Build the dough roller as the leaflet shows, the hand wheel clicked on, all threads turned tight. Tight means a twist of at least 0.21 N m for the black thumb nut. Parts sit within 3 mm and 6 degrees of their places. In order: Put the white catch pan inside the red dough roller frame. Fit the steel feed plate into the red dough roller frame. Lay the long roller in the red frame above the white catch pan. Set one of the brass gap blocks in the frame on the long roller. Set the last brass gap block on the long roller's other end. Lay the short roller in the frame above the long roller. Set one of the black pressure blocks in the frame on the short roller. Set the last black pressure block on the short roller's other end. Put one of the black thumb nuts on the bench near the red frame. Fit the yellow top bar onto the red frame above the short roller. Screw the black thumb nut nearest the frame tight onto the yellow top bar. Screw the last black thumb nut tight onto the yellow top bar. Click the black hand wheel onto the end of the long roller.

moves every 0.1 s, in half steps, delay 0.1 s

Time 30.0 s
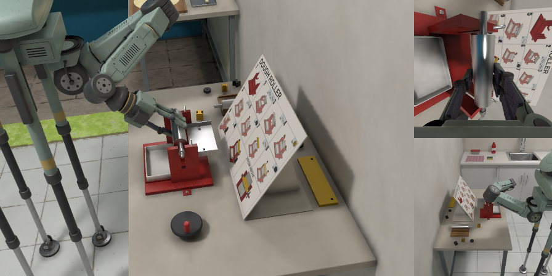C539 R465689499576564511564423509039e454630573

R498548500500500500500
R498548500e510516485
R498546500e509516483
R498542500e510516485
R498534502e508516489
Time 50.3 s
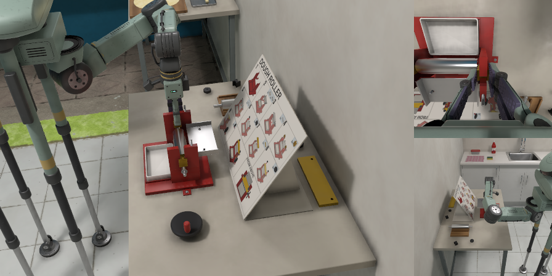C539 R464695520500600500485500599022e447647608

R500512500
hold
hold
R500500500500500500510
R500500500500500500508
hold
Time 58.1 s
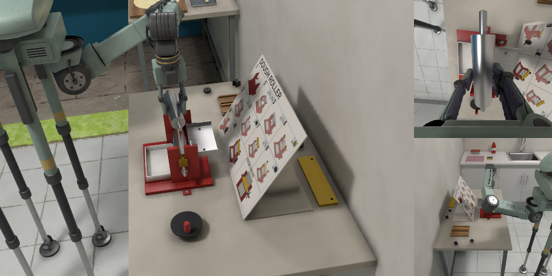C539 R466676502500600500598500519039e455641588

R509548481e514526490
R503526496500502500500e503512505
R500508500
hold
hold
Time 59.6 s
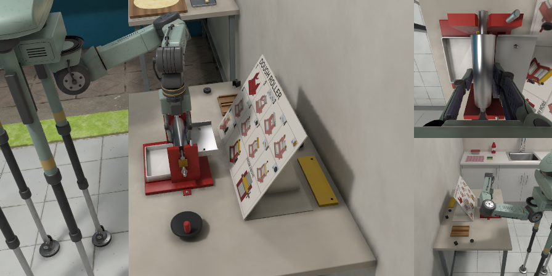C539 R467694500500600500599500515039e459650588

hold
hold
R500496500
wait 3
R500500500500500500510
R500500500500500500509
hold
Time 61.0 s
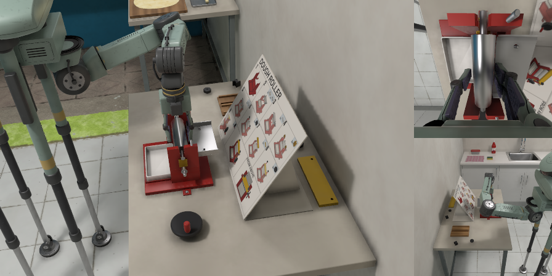C539 R467694500500600500599500515048e459650588

R500422502500498500500
R502404510500494500500e484450496
R515404535500482500500e475448518
R526424565500466500493
R539466589500452500500
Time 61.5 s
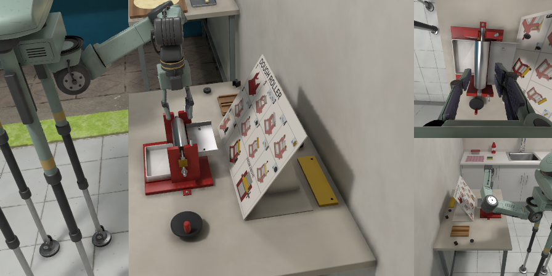C539 R469672506500600500596500527048e454640591

R543502600500446500500
R545522604500444500500e461510583
R544528606500442500500e458510578
R543528602502444500500e457510570
R545530604502444500500e458512564
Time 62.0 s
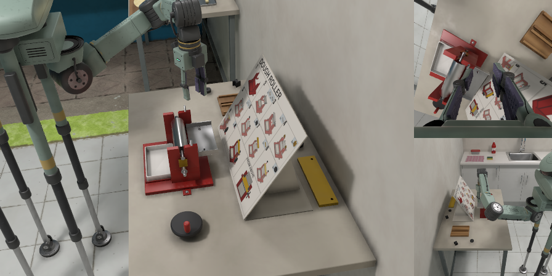C539 R481676533500600500572500570041e444642611

R545530602500444500500e459512556
R545530604500444500500e457512554
R544530606502444500500e458512548
R545528604502444500500e463512541
R545528604502442500500e464510537
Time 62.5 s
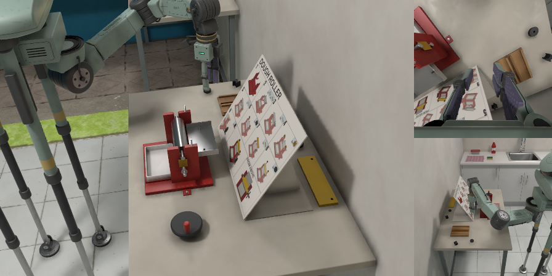C539 R492683559500600500530500595041e433645624

R545528604500442498500e469510532
R545530604500444498500e471512528
R545530604500444498500e476512523
R543528602502444500500e483510516
R544528606502442500500e488512512
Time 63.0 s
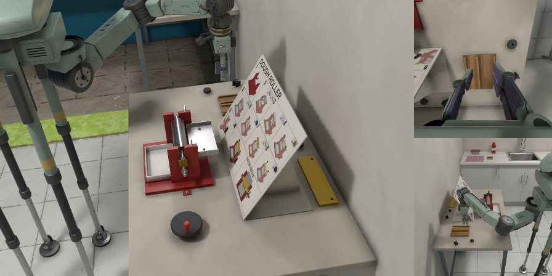C539 R503691586500600500480500598041e427648630

R545532604500444500500e495514509
R543536600500446498500e497516508
R539550589502452498500e499520506
R533562576502458498500
R523562550502472498500
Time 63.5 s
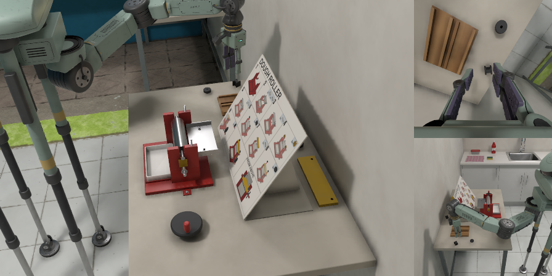C539 R513702610500600500439500579041e427654632

R511550522
R503528505500498500500
R500510500500500500500
hold
R500500498
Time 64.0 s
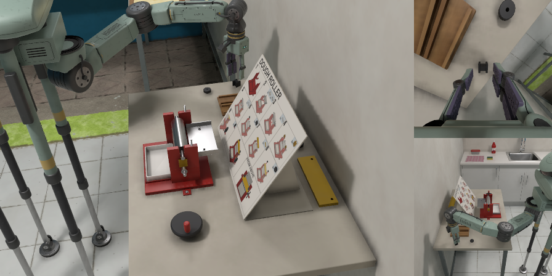C539 R515709613500600500434500575041e427658633

hold
hold
R500518500
R500536500
R500540500500502500500
R500528500
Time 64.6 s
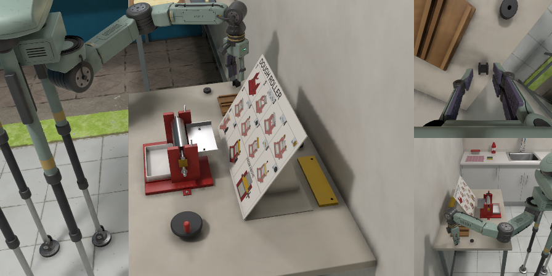C539 R515714613500600500434500575041e427661633

hold
R500504500
hold
R500500500500500500471
hold
hold
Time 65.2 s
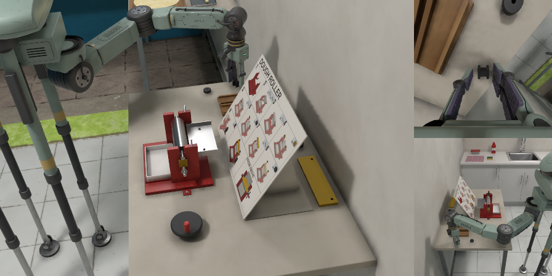C539 R515716613500600500435500576039e427662634

hold
hold
hold
hold
hold
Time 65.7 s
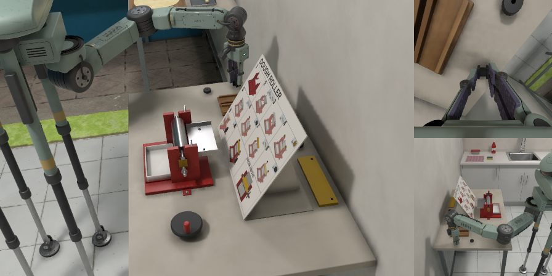C539 R515716613500600500435500576022e427661634

hold
hold
R498478498e498482498
R495454493e494468497
R486428476500504500500
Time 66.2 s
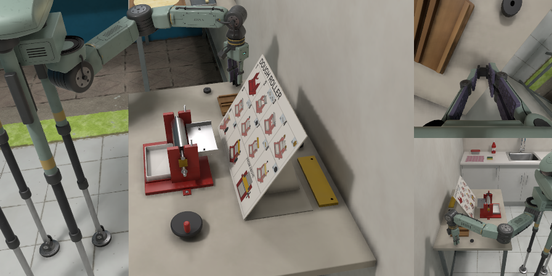C539 R514712612500600500435500576022e427658633

R475418454500508500500
R464424434500512500500
R454440418500514502500e490464496
R450452407500516502500e491464495
R448458405500518502500
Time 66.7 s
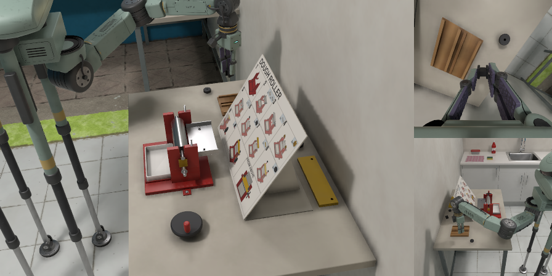C539 R505694595501600501443500582022e424649632

R446462405498518502500
R446462403498516502500
R446464403498516502500e509474483
R447462399500518502500e514470478
R448462403500518500500e516468474
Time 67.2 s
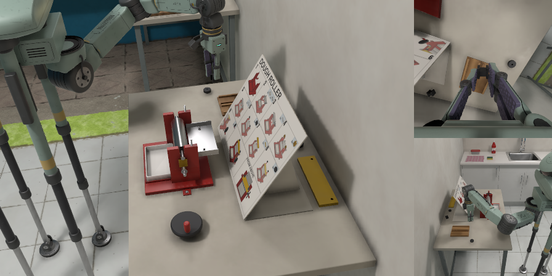C539 R491685570500600501456500590022e425642629

R448462403500516500500
R444462402498516502500
R446462403498518502500
R446460403498518502500e527468456
R447462401500518502500e528462450
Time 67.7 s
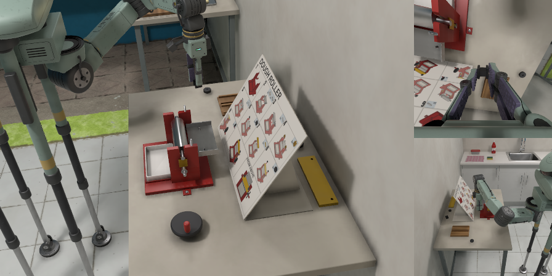C539 R477675546500600500471500596022e431635620

R446466403500516500500
R448474403500516500500e543490444
R453504414498516500500e552518451
R462534429498514502500
R478550458
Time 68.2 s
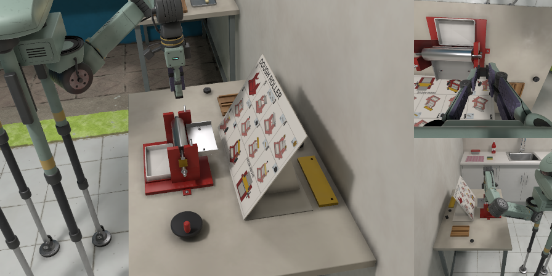C539 R466671524501600500483500599022e439632609

R489548480
R496530497
hold
hold
R500500500
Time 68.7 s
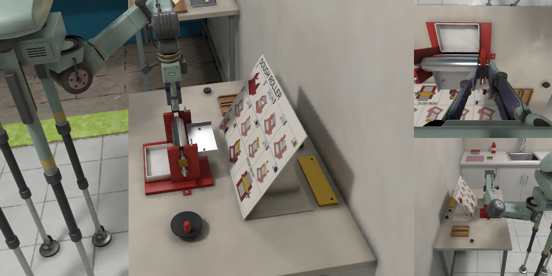C539 R464679520500600500485500599022e443636607

R502502500
R502510500
R500518500500502500500
R498526500
R500528500
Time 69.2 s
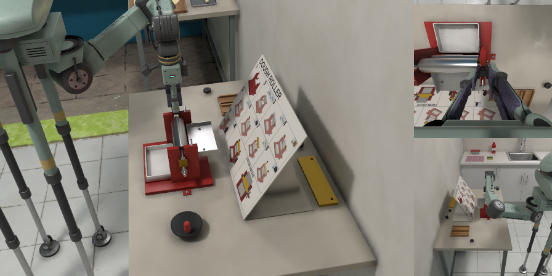C539 R464682520500600500486500599022e444637607

R500526500
R500522500
R500514500
hold
hold
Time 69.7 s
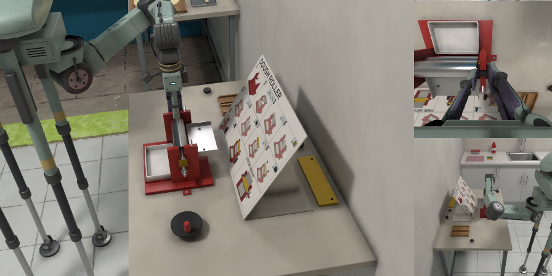C539 R464687520500600500486500599022e444639608

R500502500500500500510
R500502500500500500509
hold
hold
hold
hold
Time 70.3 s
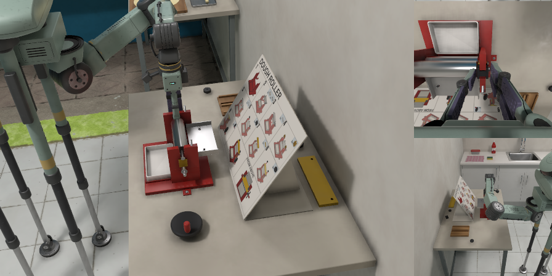C539 R464687521500600500486500599031e444639608

hold
hold
R502478500500498500500
R506452503500496500500
R520422515498484498500e478462501
R536410528494470497503e468456509
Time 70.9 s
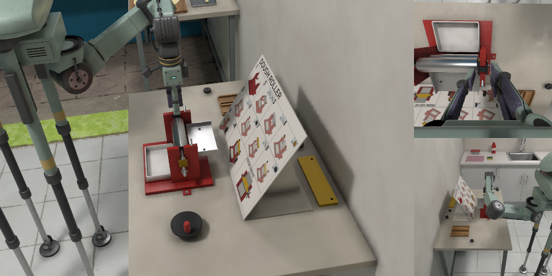C539 R465678522501600499481501598031e443636608

R561426548490450496500
R584456561486432496500
R598482574484422496500e477520541
R600496576482420497500e486536540
R600508576480418499500
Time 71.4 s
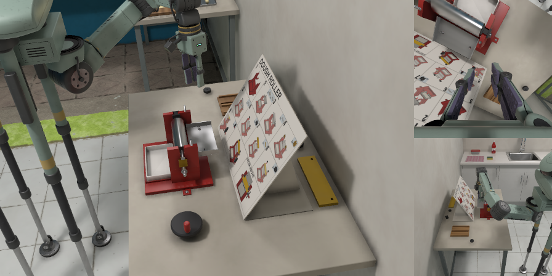C539 R485667537507599489431512572034e436635616

R598516574480420501500
R596522573479422503500
R594528571479424503500e488520523
R594536571477424505500e493522519
R595542569477426507500e500528514
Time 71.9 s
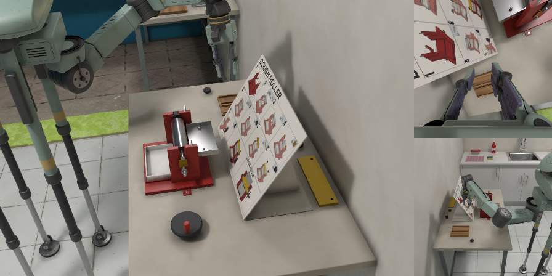C539 R510673556515596478402517508034e433641622

R593548567474428508500e509538509
R593552563474430510500e516538502
R595556539476438510500e530538486
R600560507480446509500e546536467
R597558464485462506500e561532445
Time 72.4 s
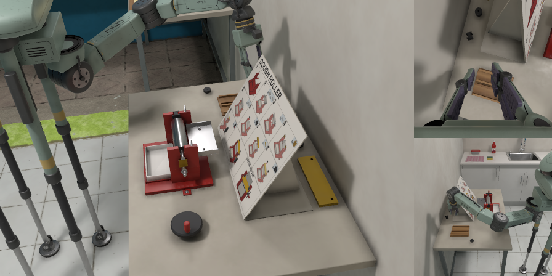C539 R534686568521592468413503451034e439651620

R585548434491480503500e566524429
R577542411e566520415
R570544403
R561560408
R550572423
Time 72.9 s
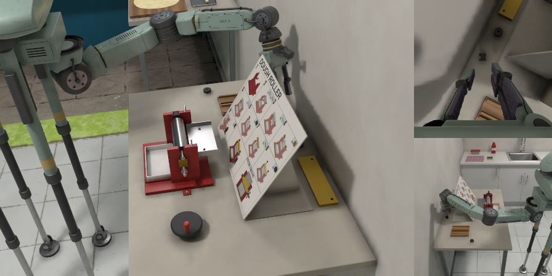C539 R553698549522591466418499443034e456657599

R532570450
R516558472
R506534489
R501514494500500498500
hold
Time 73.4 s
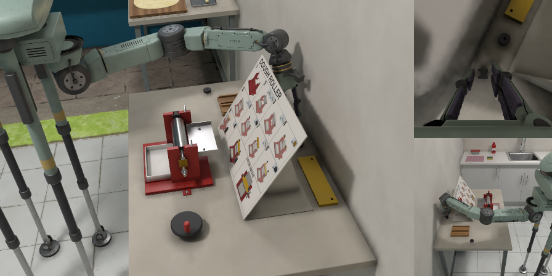C539 R558710542523591466418500443034e459664593

hold
R500520498
R500536500e499512504
R500540500e499512504
R502526500
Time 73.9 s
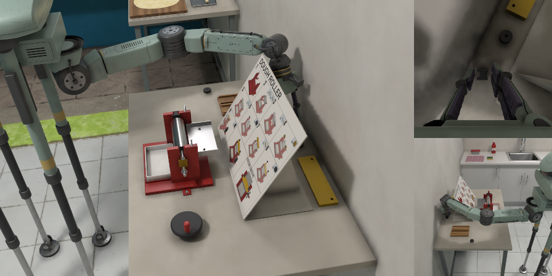C539 R558716542523591467418500443034e459666594

R500512500
hold
R500500500
R500500500500500500478
hold
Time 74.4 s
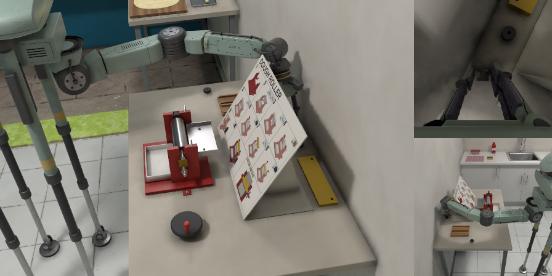C539 R558717542523591466418500443033e459667594

hold
hold
hold
hold
hold
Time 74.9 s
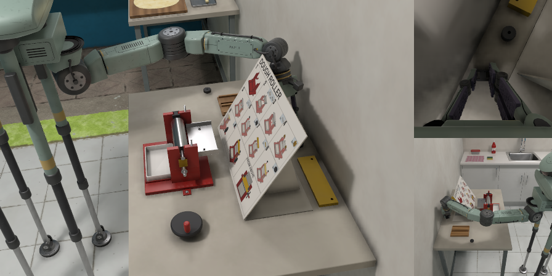C539 R558717542523591467418500443023e459667594

hold
R498478502
R492456511
R474440536
R456442564
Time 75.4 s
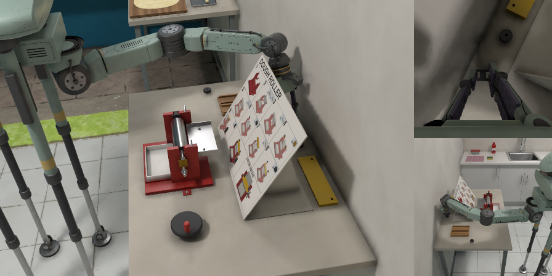C539 R557712544523591467418500443023e459665595

R443452582e446472589
R433460591e439474592
R425468590500502502500e431480591
R417472578500504502500
R402484558500510502500
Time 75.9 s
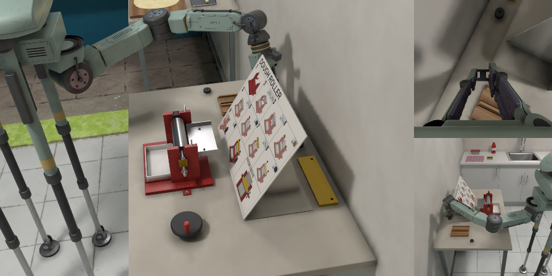C539 R541701564524591467418501443023e445658616

R388496531502516502500e422498573
R383510500501522504500e428502560
R382518476499524504500e438510549
R384524464500524502500e445512540
R387526460500524502500
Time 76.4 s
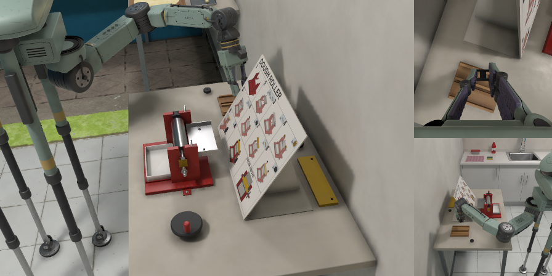C539 R510702566518592464409501458023e423659635

R387526460500526502500
R389526461498526502500e455522528
R395530461498524502500e458518524
R410536466498520502500
R441542477500514502500
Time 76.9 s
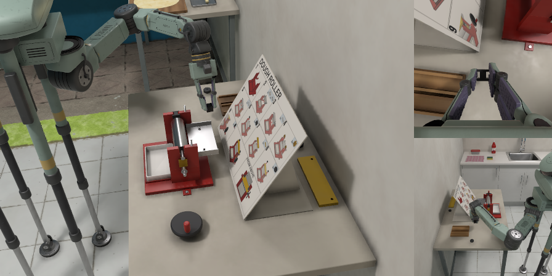C539 R484709557510592461403501477023e412663642

R468544487
R490528496
hold
hold
hold
hold
